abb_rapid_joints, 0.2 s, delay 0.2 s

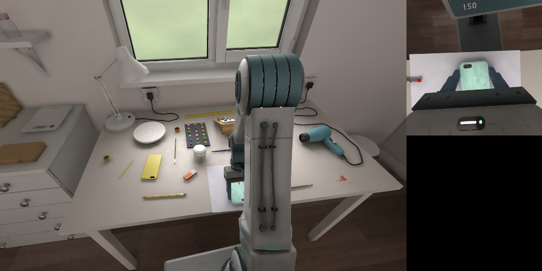R joints 7 27 -7 129 -1 48 -9, 340 -78 768, -41 2 -91, 5 100 0, 69. Torso joints 403. Base. Head -11 42. Camera 5 134 1421, 72 -14 -67, -20 -98 0
MoveAbsJ [6.5,26.8,-7.1,129.5,-1.2,47.6,-9.4], vmax, fine, tool0;
g_MoveTo 69.1;
Set_torso [403.2];
Set_base [0.0,0.0,0.0];
Set_head [-11.3,42.4];

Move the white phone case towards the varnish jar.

g_MoveTo 84.1;
